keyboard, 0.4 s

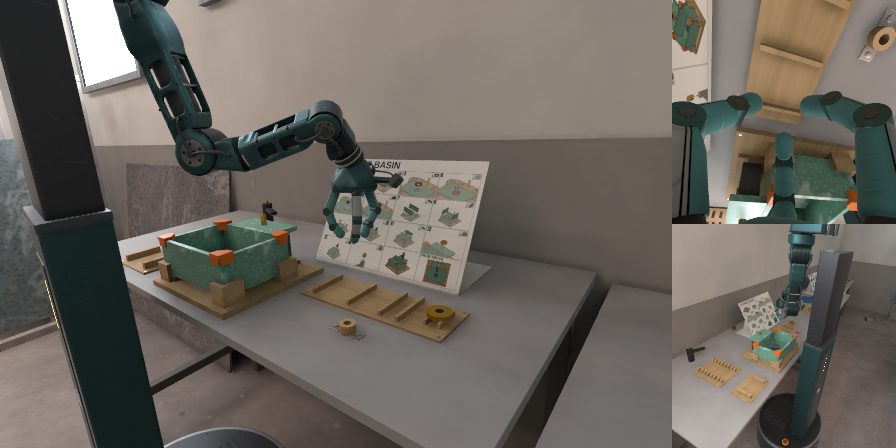R 19 243 804, -8 100 -3, -81 -8 -57, 39, tips 0 -31 150, 22 13 149, -23 14 149. Base. Camera 383, -2 26 96, 100 7 0

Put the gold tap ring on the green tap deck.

> d81 f10 s79 e25 l2 z21
